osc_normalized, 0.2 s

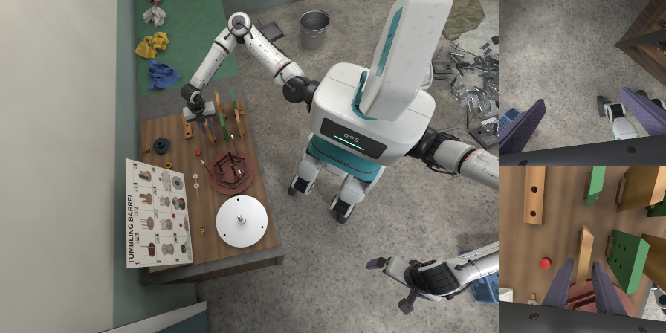R 246 -588 138, -1 0 -100, -71 71 1, 31. L 428 311 240, 0 0 -100, 0 -100 0, 128. Base. Camera 625 12 1163, -29 -29 -91, -54 83 -10

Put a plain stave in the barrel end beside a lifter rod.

[-0.002, 0.001, 0.001, -0.005, -0.002, -0.001, 1.00, 0.000, 0.000, 0.000, 0.000, 0.000, 0.000, -1.00, 0.000, 0.000, 0.000]
